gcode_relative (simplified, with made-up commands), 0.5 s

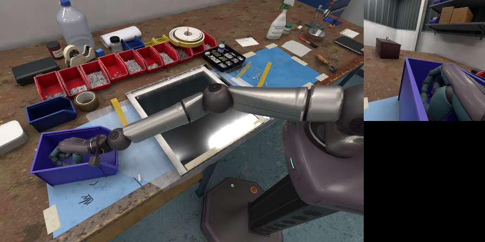R 862 161 57, 49 45 -75, 86 -10 50, 0, tips 18 35 106, 21 48 108, 6 44 65, -10 42 58, -21 41 53. Camera 431 361 680, 7 -62 -78, -98 -19 6

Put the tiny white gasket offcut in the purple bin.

G91 G1 X0.1 Y0.1 Z-2.9 A0.0 B0.0 C0.0 S12.8
M100 (thumb) -0.6 -9.7 1.9
M100 (index) -3.1 20.4 2.5
M100 (middle) 0.0 -0.3 7.5
M100 (ring) 0.3 -2.1 7.6
M100 (little) -0.1 -1.1 5.1
